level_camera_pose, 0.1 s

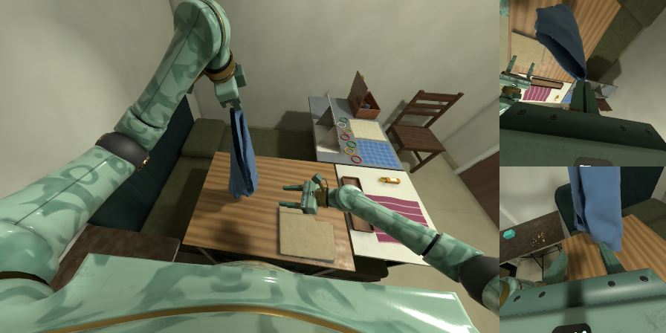R 133 575 299, -84 47 29, 33 0 95, 60. L -35 273 434, 21 90 37, -16 -35 92, 2. Base. Camera 1768, 0 79 61, 100 0 0
R533644325416547529533500595060 L491568359521590537484465592002 B500500500

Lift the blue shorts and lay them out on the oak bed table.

L491568358521590538484465592001
